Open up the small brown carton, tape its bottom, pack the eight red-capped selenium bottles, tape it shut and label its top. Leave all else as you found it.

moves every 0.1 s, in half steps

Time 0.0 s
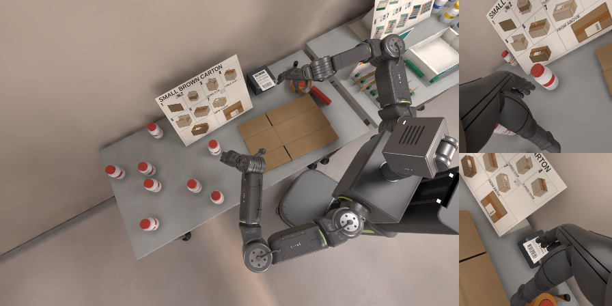C571 R548711398500600500420500560081t513490603i518589604m503590605r489590602l476588586e637678411 L487726318500600500580500440080t513510603i518411604m503410605r489410602l476412586e506697229

R503498499 L503498499
R503496499 L503496499
R503488499e497490501 L501488498e499490502
R501476498e497478501 L501476498e499478502
R501464498e497464501 L501462498e499464502
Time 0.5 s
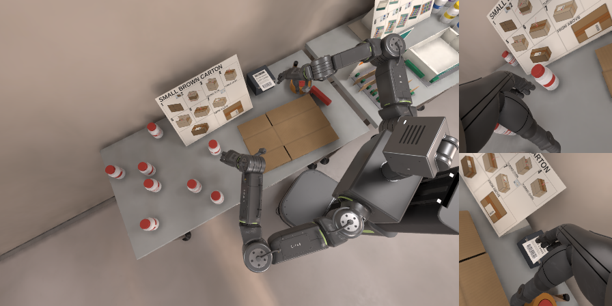C571 R548710398500600500420500560081t513490603i518589604m503590605r489590602l476588586e637677411 L487726318500600500580500440080t513510603i518411604m503410605r489410602l476412586e506696229

R501450498e498450499 L503450499e499450502
R503438499e498444499 L503438499e498444504
R503428499e498438499 L503428499e498438504
R503428499e498436499 L503428499e498436504
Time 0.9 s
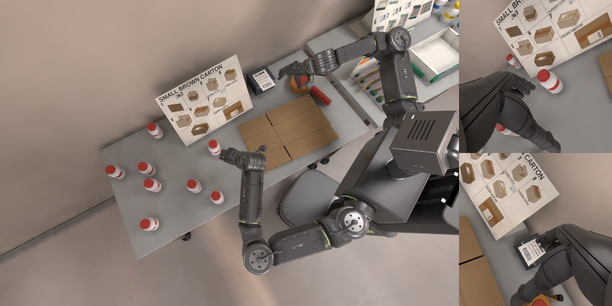C571 R548701398500600500420500560081t513490603i518589604m503590605r489590602l476588586e637669411 L487717318500600500580500440080t513510603i518411604m503410605r489410602l476412586e506688229

R501432498e498438499 L503432499e498438504
R501440498e498442499 L501440498e499442502
R501444498e497446501 L501444498e499446502
R503442499e497444501 L501442498e499444502
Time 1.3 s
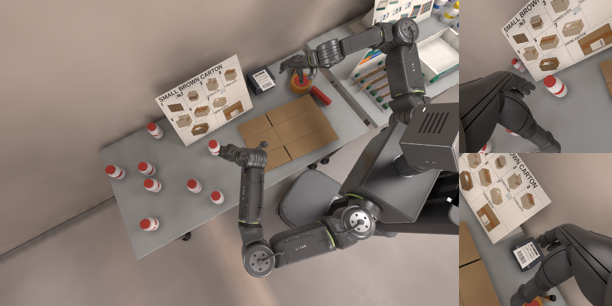C571 R548692398500600500420500560081t513490603i518589604m503590605r489590602l476588586e637660411 L487708318500600500580500440080t513510603i518411604m503410605r489410602l476412586e506679229

R503440499e497442501 L503440499e499440502
R503438499e498438499 L503438499e499438502
R503440499e498442499 L503440499e499442502
R503444499e498446499 L503446499e499446502
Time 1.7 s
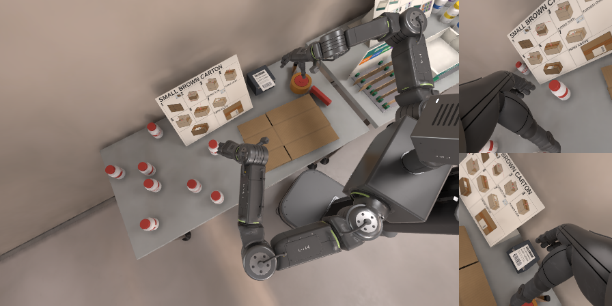C571 R548682398500600500420500560081t513490603i518589604m503590605r489590602l476588586e637651411 L487698318500600500580500440080t513510603i518411604m503410605r489410602l476412586e506670229

R503448499e497450501 L503448499e499450502
R501442498e497446501 L503442499e498446504
R501440498e497442501 L501438498e498444504
R503440499e497440501 L501438498e499440502
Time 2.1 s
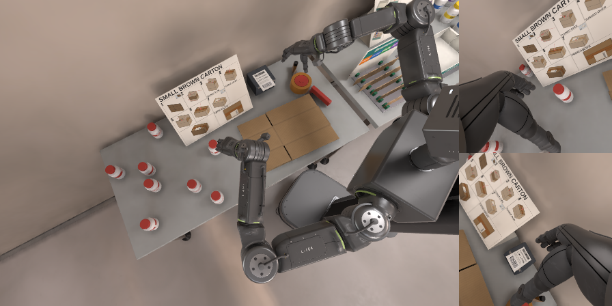C571 R548674398500600500420500560081t513490603i518589604m503590605r489590602l476588586e637643411 L487689318500600500580500440080t513510603i518411604m503410605r489410602l476412586e506661229

R503438499e498438499 L501436498e499438502
R503440499e498442499 L503440499e499442502
R503444499e498446499 L503446499e499446502
R503446499e497448501 L503448499e499450502
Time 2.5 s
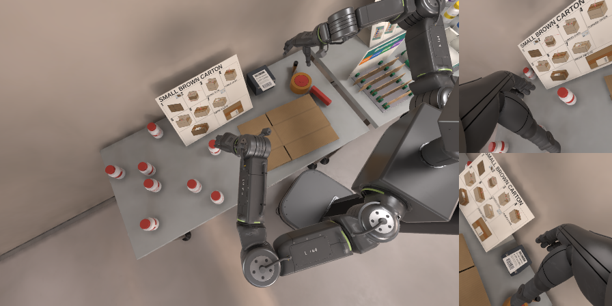C571 R548665398500600500420500560081t513490603i518589604m503590605r489590602l476588586e637634411 L487681318500600500580500440080t513510603i518411604m503410605r489410602l476412586e506652229

R501446498e497446501 L503448499e499446502
R501450498e497446501 L503450499e499446502
R501458498e499452502 L503458499e500450500
R503470499e499466502 L503470499e499464502
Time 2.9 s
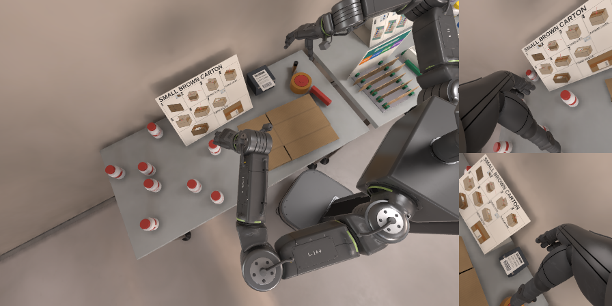C571 R548658398500600500420500560081t513490603i518589604m503590605r489590602l476588586e637626411 L487674318500600500580500440080t513510603i518411604m503410605r489410602l476412586e506644229

hold
R503492499
hold
L501496498
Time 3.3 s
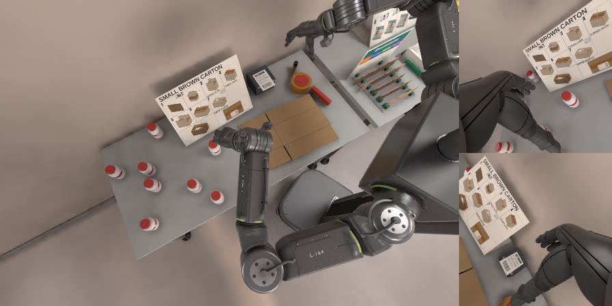C571 R548655398500600500420501560081t513490603i518589604m503590605r489590602l476588586e637623411 L487671318500600500580500440080t513510603i518411604m503410605r489410602l476412586e506642229

L501496498
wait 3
R498504492492502502500
R490512476477506504500
R478524454457512508500e484510500
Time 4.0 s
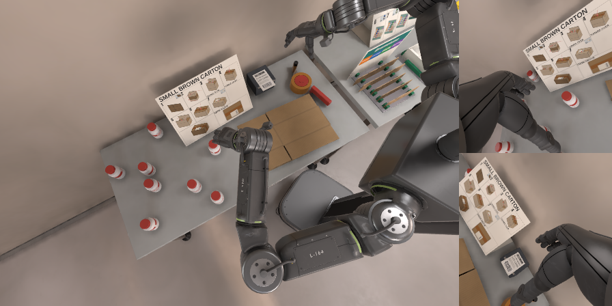C571 R547656397500600497421502561081t513490603i518589604m503590605r489590602l476588586e637624411 L487671318500600500580500440080t513510603i518411604m503410605r489410602l476412586e506642229

R464532428431520510500e478518502
R451536402405532512500e471528503
R439532382378546511500e464540503
R428520369352562504500e458550502
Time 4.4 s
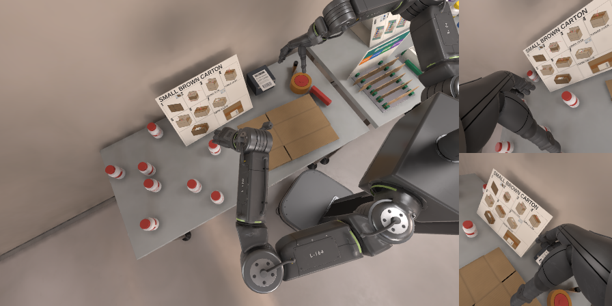C571 R540661383491590457429524566081t513490603i518589604m503590605r489590602l476588586e633627412 L487671318500600500580500440080t513510603i518411604m503410605r489410602l476412586e506642229

R416502370326580494500e456560501
R404482384305596478500e451572498
R390468417283612459500e451580494
R377464462267622439500e450588491
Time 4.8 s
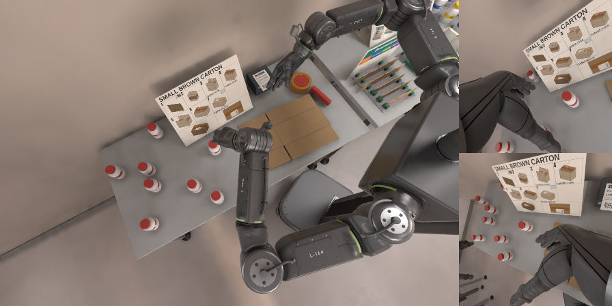C571 R525658363460522411459582539081t513490603i518589604m503590605r489590602l476588586e626636412 L487671318500600500580500440080t513510603i518411604m503410605r489410602l476412586e506642229

R371462519254626425500e460580490
R375460571251626419500e467562489
R389468615253624418500e475532491
R412494644257622420500
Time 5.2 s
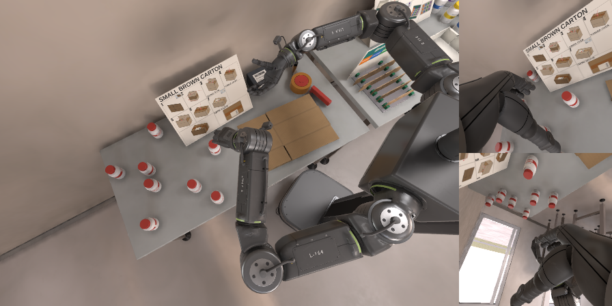C571 R506650368415463462486584448081t513490603i518589604m503590605r489590602l476588586e620646410 L487671318500600500580500440080t513510603i518411604m503410605r489410602l476412586e506642229

R438534655262622423500
R469576654269624426500
R499612636281624430500e485498494
R529636609296626436500e485496494
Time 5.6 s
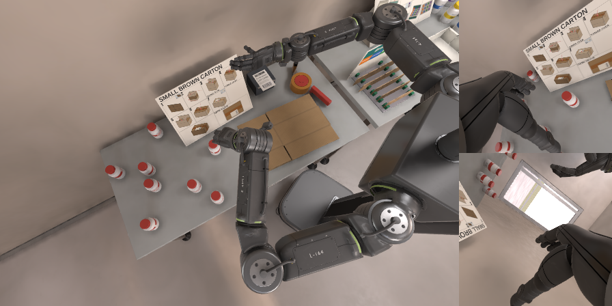C571 R495656394413512548451493413081t513490603i518589604m503590605r489590602l476588586e617646409 L487671318500600500580500440080t513510603i518411604m503410605r489410602l476412586e506642229

R554646580318624442500e487494495
R572644551341622445500e487492495
R584630525365614447500e487492495
R587608507390604451500e487490495
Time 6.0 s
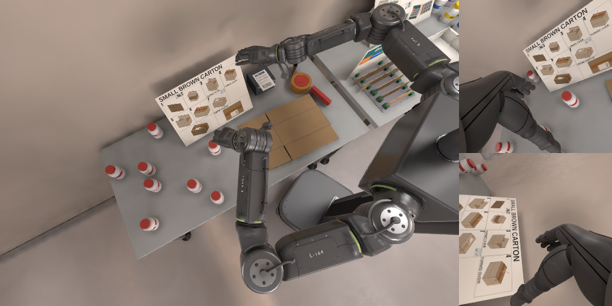C571 R504680406460582542408462488081t513490603i518589604m503590605r489590602l476588586e616645409 L487671318500600500580500440080t513510603i518411604m503410605r489410602l476412586e506642229

R583586495413590455500e487490495
R572566489434574462500e487494495
R555546487455556471500e487494495
R537528491472536480500
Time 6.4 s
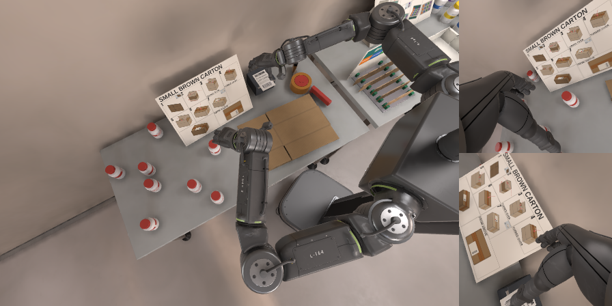C571 R518695404495600506412492547081t513490603i518589604m503590605r489590602l476588586e614644409 L487671318500600500580500440080t513510603i518411604m503410605r489410602l476412586e506642229

R522512494
R511502497494508494500
hold
hold
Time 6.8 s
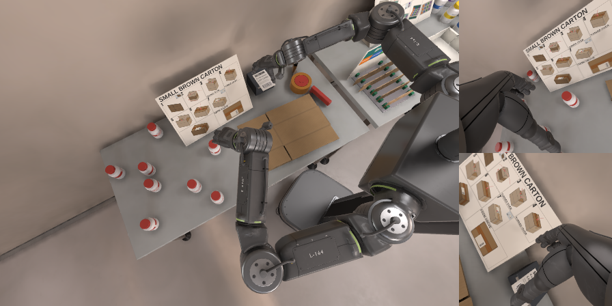C571 R520697403500600500416500554081t513490603i518589604m503590605r489590602l476588586e614643408 L487671318500600500580500440080t513510603i518411604m503410605r489410602l476412586e506642229

hold
hold
hold
R504498500
R505498498
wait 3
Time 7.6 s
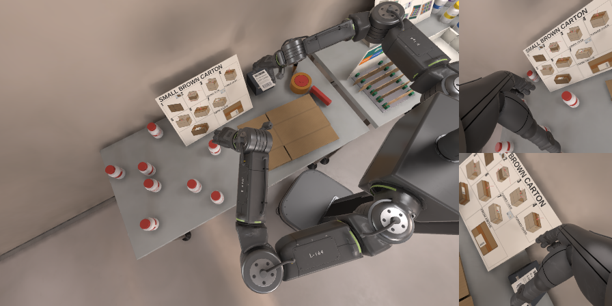C571 R521697403500600500416500554081t513490603i518589604m503590605r489590602l476588586e614643408 L487671318500600500580500440080t513510603i518411604m503410605r489410602l476412586e506642229

R503492499e496502500 L520504527521500482500t500499500i500501500m500501500r500501500l500501500e500496500
R503486499e498494499 L538508555540500465500t500496501i500505501m500505500r500505500l500503502e499504502
R503482499 L560516583556500451500t500496501i500506501e499520506
R503480499 L575522593559500446500t500492501i500507501m500505500r500505500e496532516
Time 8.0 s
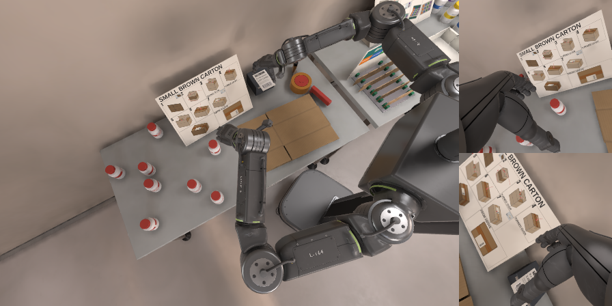C571 R521695403500600500416500554081t513490603i518589604m503590605r489590602l476588586e614643408 L491672325513598514580498440080t513507604i518416605m503414605r489414602l476414587e506642229

R503480499 L586530597556500448500i500506500m500505500r500505500l500503501
R503480499 L594536595548500453500t500495500i500505500m500505500r500505500l500504502
R502478501 L603540591537500461500t500496500i500504500m500505500r500505500l500502501
R502478501 L611542585528502470500t500496500i500505500m500505500r500505500
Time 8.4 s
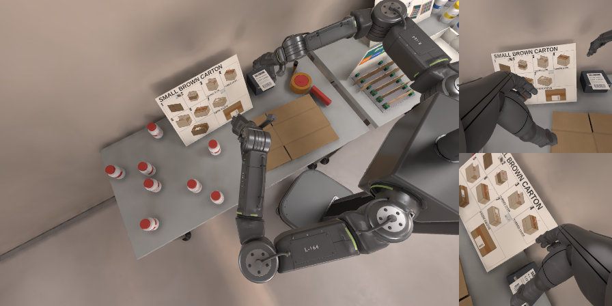C571 R521693403500600500416500554081t513490603i518589604m503590605r489590602l476588586e614641409 L503676338535587536579494439067t513501605i518422605m503419605r490419602l476418589e505649233

R504478500 L615546581517502477500t500495500m500505500r500505500l500502501
R504482500 L620548577509504484500t500496500i500504500m500505500r500505500
R504492500 L622552569499502490500t500496500i500505500m500505500r500505500l500502501e494540595
R503502499 L625554564490502497500t500496500m500505500r500505500l501503501e497534606
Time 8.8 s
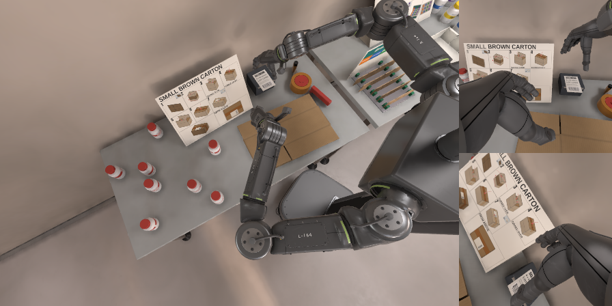C571 R521690403500600500416500554081t513490603i518589604m503590605r489590602l476588586e615640409 L523684352546578542577489437055t513495605i518428605m503426605r490426602l476420590e504656244

R503512499 L628556558482502504500t500496500i500505500m500505500r500505500l501504502e501528619
R503516499 L628556554477502508500t500496500i500505500m500505500r500505500e512526636
R503518499 L630556550470502513500t500496500i500505500m500505500r500505500l500506501e515502647
R503518499 L632556547465502518500t500496500i500505500m500505500r500505500l500505501e526472665
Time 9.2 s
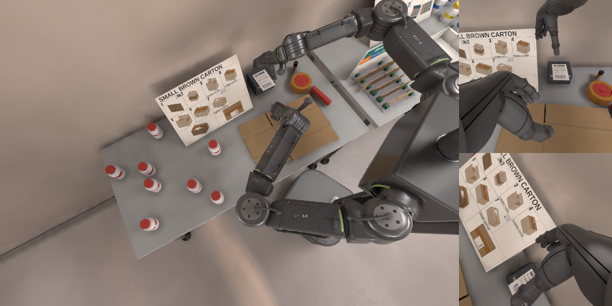C571 R521692404500600500416500555081t513490603i518589604m503590605r489590602l476588586e615641409 L542693360544583533577484438045t513491605i518434605m503432605r490432602l477425592e505660264

R501518498 L633558541458502523500t500496500i500505500m500505500r500505500l499504500e540432681
R501518498 L632560538453500527500t500496500i500505500m500505500r500505500l499500499e565410695
R501518498 L630562532449500531500t500496500i500505500m500505500r500505500l499498499e594398699
R504516497 L623560529451498532500t500496500i500505500m500505500r500505500l499498498e617410687
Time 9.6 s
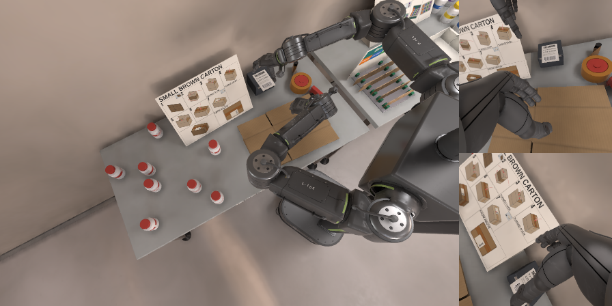C571 R521695404500600500416500555081t513490603i518589604m503590605r489590602l476588586e614642408 L562703366534593512578480441034t513486605i518440605m503438605r490438602l478432593e513649292

R504512497e497504501 L591544518463498526500t500496500i500506500m500505500r500505500e600436634
Re498504499 L553524508477500517500t500495500i500506500m500505500r500505500
R500502496 Lt500495500i500506500m500505500r500505500l500502499
Lt500495500i500506500m500505500r500505500l500505500
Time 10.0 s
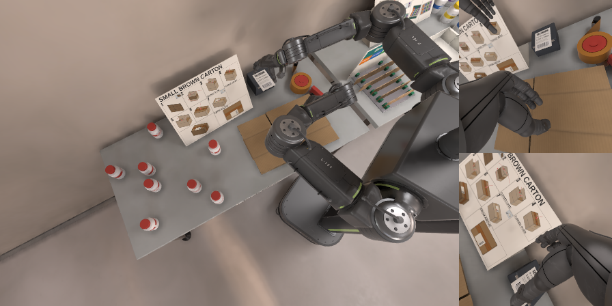C571 R521697404500600500416500555081t513490603i518589604m503590605r489590602l476588586e614643408 L573709368523597497581480445024t513482605i518446606m503444605r490444602l477430592e526641309

L500500496500500500500t500495500i500506500m500505500r500505500l500506500
Lt500495500i500506500m500505500r500505500l500506500
L503498499t500495500i500506500m500505500r500505500l500505500
Lt500495500i500506500m500505500r500505500l500505500
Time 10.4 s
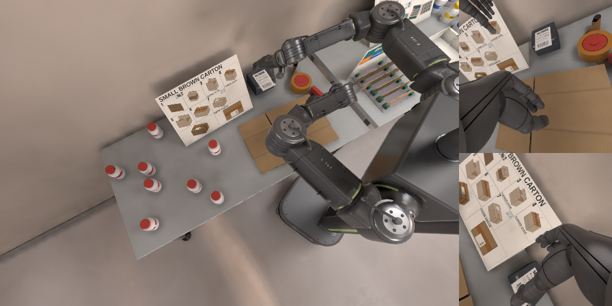C571 R521697404500600500416500554081t513490603i518589604m503590605r489590602l476588586e614643408 L573709368522597497581480445010t513475605i518454606m503451605r490451602l477438592e527641309

Lt500495500m500505500r500505500l500505500
Lt503495500i500498501m500503500
Lt521488497i502475503m499489504r499497502
Lt537475487i504446496m499459505r497478504l497492500
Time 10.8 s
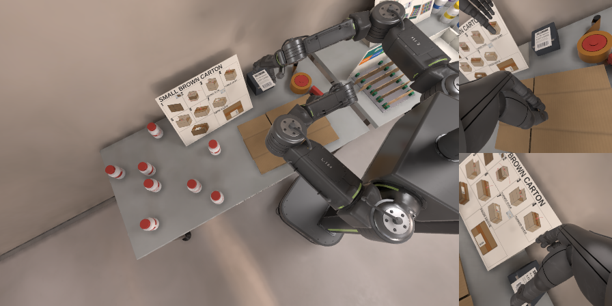C571 R521697404500600500416500555081t513490603i518589604m503590605r489590602l476588586e614643408 L573709368522597497581480445001t515470605i518457606m503455606r490455602l477443592e527641309

Lt537463474i504433481m500437495r496447497l493477497
Lt519457465i503445473m501433478r497435483l490461486
Lt499463468m501456476r499448476l492465481
Lt492478481r500475483l496479485
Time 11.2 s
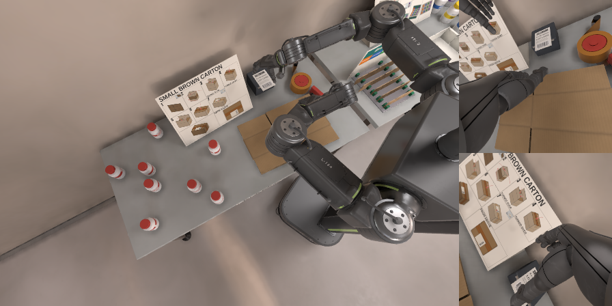C571 R521697404500600500416500554081t513490603i518589604m503590605r489590602l476588586e614643408 L573709368522597497581480445030t557429576i522388591m503384598r485396597l468412585e527641309

Lt495492492m500493493r500492493l500491492
Lt495497499m500497497r500496496l500496496
B499502497
Ll500498498 B496510489
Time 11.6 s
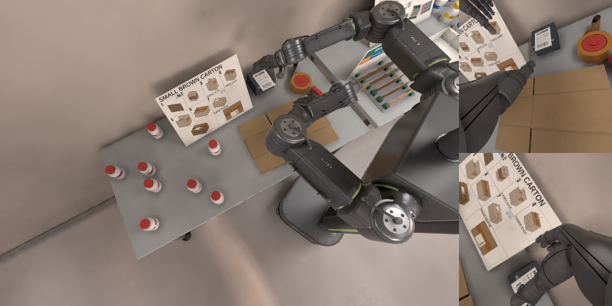C571 R521697404500600500416500555081t513490603i518589604m503590605r489590602l476588586e615643408 L573709368522597497581480445024t549414563i522382585m503372586r485380584l466397573e527641309

Lt498499500l500498498 B491521476
B487532463
Lt501500500l500499498 B484542451
B481551442
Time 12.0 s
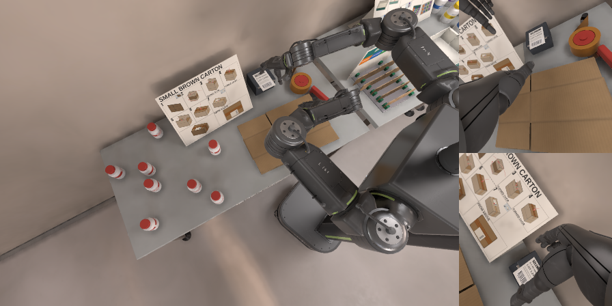C571 R530697401500600500422500562081t513490603i518589604m503590605r489590602l476588586e623643396 L578709360522597495575480437023t547413563i522382585m503372586r485379582l467396571e525640306

B479558434
Lt499500500l500499499 B477563429
Lt499499500 B477565426
L499500497 B477565426
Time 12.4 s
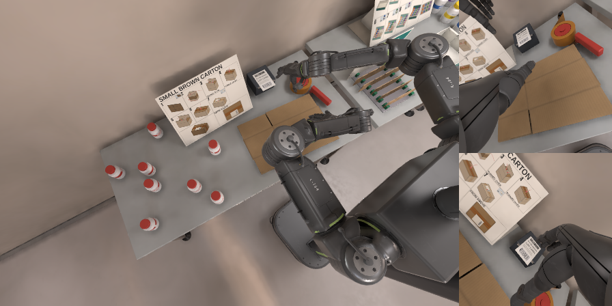C571 R546697392500600500436500577081t513490603i518589604m503590605r489590602l476588586e636643370 L585709343520597490562480424024t548413563i522382585m503372586r485379582l467397572e523641300

Lt500500499l499499498 B478563428
Lt499500500 B479559433
B481552440
Ll500499499 B483543450
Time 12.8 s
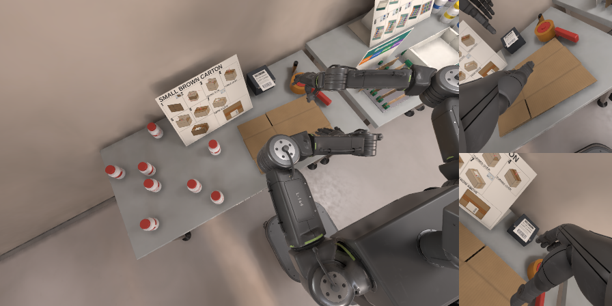C571 R559696381500600500452500588081t513490603i518589604m503590605r489590602l476588586e644643342 L588709325518597487546480413023t547413562i522382585m503372586r485379582l466397572e520641295

B486534461
Ll500499499 B490523473
Ll500499498 B495512486
hold
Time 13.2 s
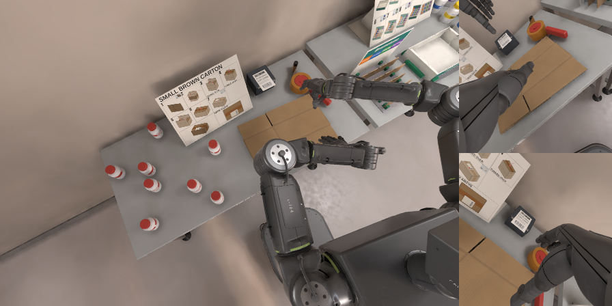C571 R564696375500600500459500591081t513490603i518589604m503590605r489590602l476588586e645643329 L588709316517597485538480410023t546413563i522382585m503372586r485379582l466396571e518641293

hold
Ll500499499
Ll500499499
hold
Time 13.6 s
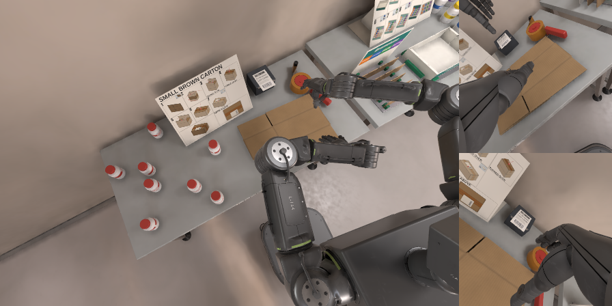C571 R565697376500600500459500591081t513490603i518589604m503590605r489590602l476588586e646643329 L589709318517597485538479410023t546413563i522382584m503372586r485379582l467397572e518641293

Ll500499498
Li500498497
hold
Ll500499499
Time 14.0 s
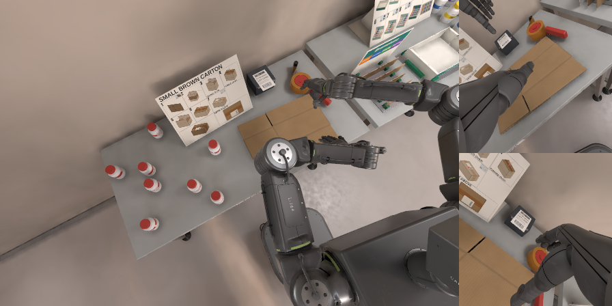C571 R565697376500600500459500591081t513490603i518589604m503590605r489590602l476588586e646643329 L589709317517597485538480410023t546413563i522382584m503372586r485379582l467397572e518641293

Ll499499499
hold
Ll499499498
Ll500499499
hold
R499506497e497508501 L499506497e500508500
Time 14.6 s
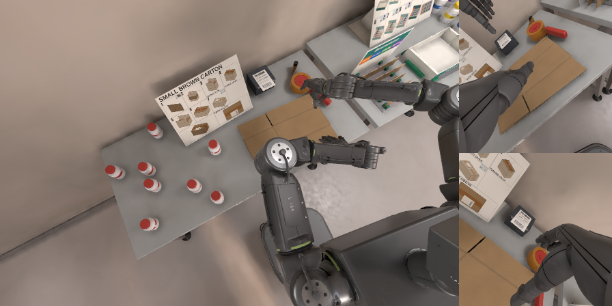C571 R565697376500600500459500591081t513490603i518589604m503590605r489590602l476588586e646643329 L589709317517597485538480410023t546413563i522382584m503372586r485379582l466396571e518641293

R499520497e497522501 L499520497e500522500
R499538497e497542501 L499540497e498542499
R499556497e497558501 L499556497e498558499
R499566497e497568501 L499566497e498568499
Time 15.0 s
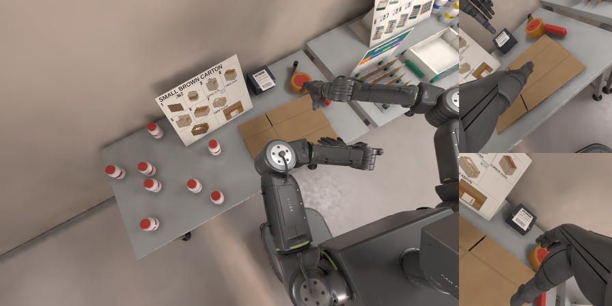C571 R565700376500600500459500591081t513490603i518589604m503590605r489590602l476588586e646648329 L589713317517597485538480410023t546413563i522382584m503372586r485379582l466396570e518645293

R499566497e497568501 L499566497e498568499
R497554496e497560501 L499554497e500558500
R497534496 L499536497
hold
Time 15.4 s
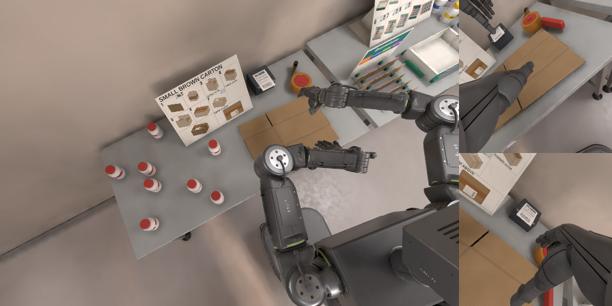C571 R565711376500600500459500591081t513490603i518589604m503590605r489590602l476588586e646657329 L589723317517597485538480410023t546413563i522382584m503372586r485379582l466396570e518655293

hold
hold
hold
hold
R496530498 L495528497
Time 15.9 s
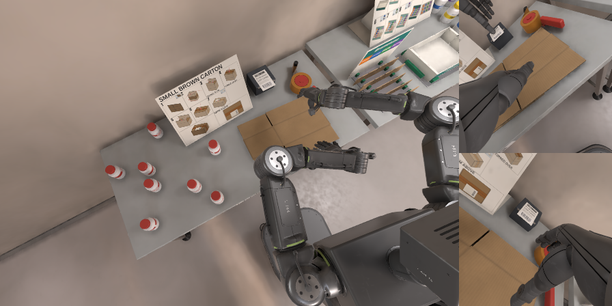C571 R564711376500600500459500591081t513490603i518589604m503590605r489590602l476588586e645658329 L589724317517597485538480410024t546413563i522382584m503372586r485379582l466396570e518655293

R493558496500498500500 L492558498e495560497
R489586496 L491584500500498500500e494584494
R488590498 L491592500i501497497e494598490
R490568497 L492570498
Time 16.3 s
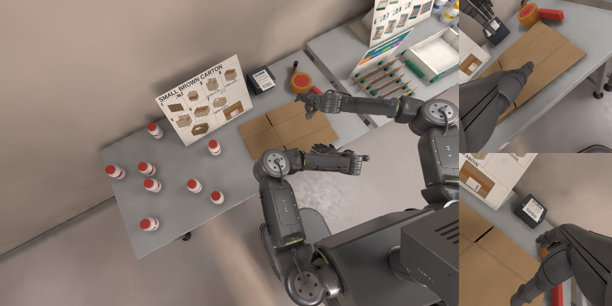C571 R563722376500600500458500591081t513490603i518589604m503590605r489590602l476588586e643663329 L588734317517597485539479410024t546413563i522381583m503372586r485379582l466396570e517665292

R495540497 Li500497497
Li500499498
hold
hold
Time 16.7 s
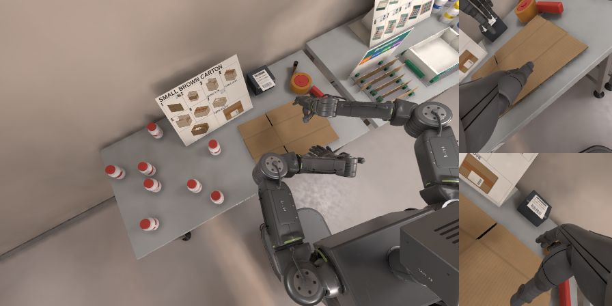C571 R563727376500600500458500591081t513490603i518589604m503590605r489590602l476588586e642665329 L587739317517597485539480410024t546413563i522380582m503372586r485379582l466396570e517670292

L499500497i500499499
Li500498498
Li500499498
R497498496 Li500498498
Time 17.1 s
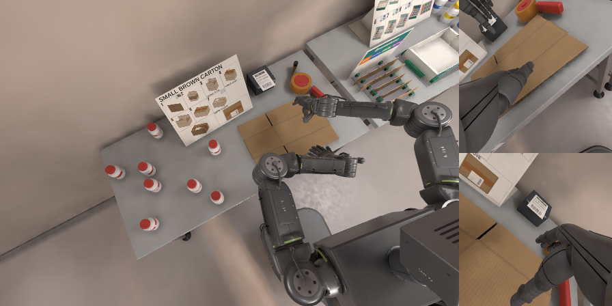C571 R563727376500600500458500591081t513490603i518589604m503590605r489590602l476588586e642665329 L587739317517597485539480410024t546413563i522380582m503372586r485379582l466396570e517670292

L500498496
Li500499498
R497498496 Li500499498
hold
Li500499499
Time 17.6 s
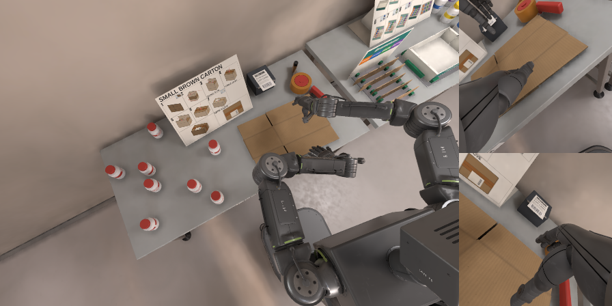C571 R562727376500600500458500591081t513490603i518589604m503590605r489590602l476588586e642665329 L588739317517597485539480410024t546413563i522380583m503372586r485379582l466396570e517670292

Li500498498
Li500499498
R499518497 L502510496502500501500i500498498
R498554499 L512532495504500502500
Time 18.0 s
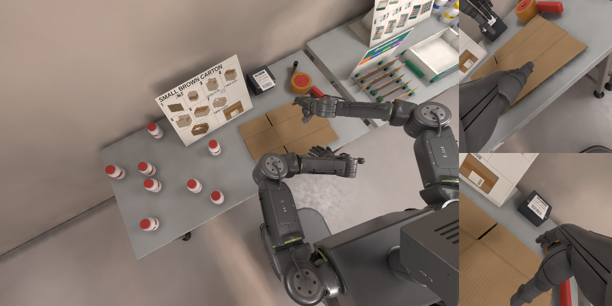C571 R562728376500600500458500591081t513490603i518589604m503590605r489590602l476588586e642666329 L588740317517597485539480410024t546413563i522380582m503372586r485379582l466396570e517670292

R500592500 L521552495508500502500i500499498
R500616500 L525566496510500503500i501499498
R500624500e469564490 L528570495511500504500e539556492
R500626500e464564487 L529572493511500504500i500499499e541562488
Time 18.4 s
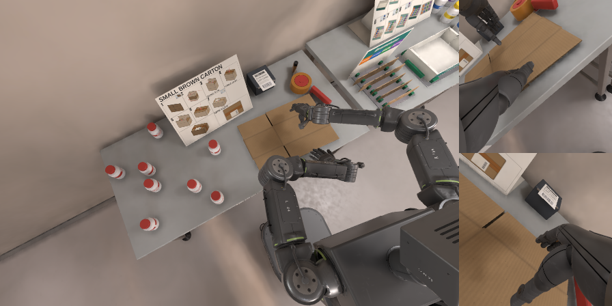C571 R562745376500600499458501591081t513490603i518589604m503590605r489590602l476588586e639674328 L592750317515598490539484409024t546413563i523380583m503372586r485379582l466396570e522676291

R500610500e466556488 L524564493511500504500i500498498e537558486
R499580497 L516554495510500503500i500499498e528550486
R499548497502502501500 L508542498510498503500i500498498
R499528497 L503536499509498505500
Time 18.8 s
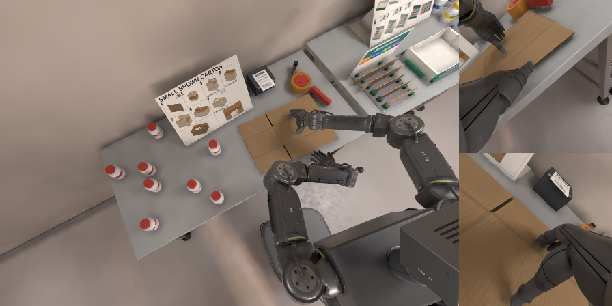C571 R562757376500600500459500591081t513490603i518589604m503590605r489590602l476588586e635681326 L594757317513599494540489409024t546413563i522380582m503372586r485379582l466396570e527684289

R500520496 L500532500509498505500i500499498
R499516497 L499532502509500505500i500499498
R499512497 L498526499
R499512497 Li500499499
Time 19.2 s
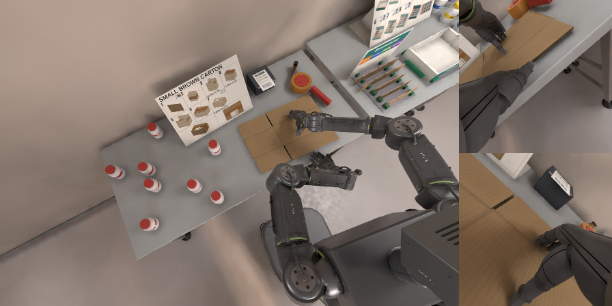C571 R562759376499600501459499591081t513490603i518589604m503590605r489590602l476588586e634682326 L594763317511599499540494409024t546413563i522380583m503372586r485379582l466396570e530688288

Li500498498
Li500499498
Rm500500501 Li500498498
Li500499499
Li501500500
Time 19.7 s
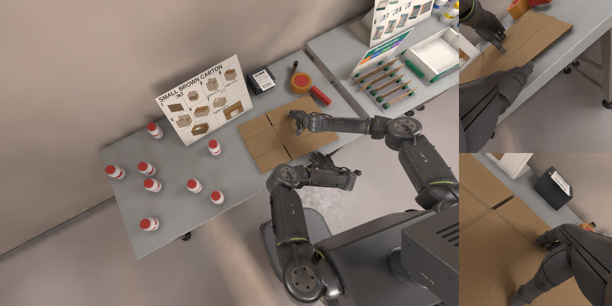C571 R562759376499600502459498591081t513489603i518589604m503589604r489590602l476588586e634683326 L594763317511599499540495409025t546413563i522379581m503372586r485379582l466396570e530688287

Li500501501
Rm500501502 L497500501i500501500
Li500501500
hold
Rt500501500 L499500502
